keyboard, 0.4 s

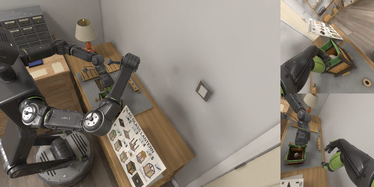R -15 697 676, -1 100 1, 1 -1 100, 41, tips 15 19 124, 24 75 126, 6 75 125, -10 41 66, -22 39 59. L -159 947 752, 9 99 -5, -51 9 85, 0, tips 15 -40 123, 24 -52 125, 5 -53 125, -10 -41 58, -21 -38 54. Base. Camera 1130, 6 78 62, 100 -8 0

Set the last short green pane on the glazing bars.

L> f7
